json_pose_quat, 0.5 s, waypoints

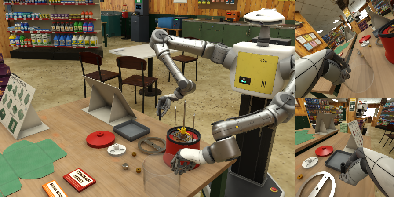R 474 -400 150, 53 -1 -85, -2 -100 0, 2, tips 16 36 134, 17 61 135, 7 49 68, -11 46 60. L 834 -32 135, 13 -34 -93, -32 87 -36, 0, tips 17 -42 133, 30 -55 134, 7 -58 136, -11 -47 60. Base. Camera 1569 411 794, -72 -59 -37, -64 77 0
{"right": {"position": [0.474, -0.400, 0.150], "rotation": [0.001, 0.961, -0.012, 0.278], "gripper": 0.002, "thumb": [0.016, 0.036, 0.134], "index": [0.017, 0.061, 0.135], "middle": [0.007, 0.049, 0.068], "ring": [-0.011, 0.046, 0.060]}, "left": {"position": [0.834, -0.032, 0.135], "rotation": [0.032, -0.172, 0.968, -0.182], "gripper": 0.000, "thumb": [0.017, -0.042, 0.133], "index": [0.030, -0.055, 0.134], "middle": [0.007, -0.058, 0.136], "ring": [-0.011, -0.047, 0.060]}, "base": [0.000, 0.000, 0.000]}

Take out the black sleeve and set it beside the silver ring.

{"right": {"position": [0.461, -0.426, 0.055], "rotation": [0.004, 0.962, -0.014, 0.274], "gripper": 0.000, "thumb": [0.018, 0.054, 0.128], "index": [0.020, 0.043, 0.128]}, "left": {"position": [0.834, -0.032, 0.136], "rotation": [0.032, -0.172, 0.967, -0.185], "thumb": [0.016, -0.080, 0.113], "index": [0.021, -0.039, 0.126], "middle": [0.004, -0.032, 0.118], "ring": [-0.011, -0.046, 0.061]}}
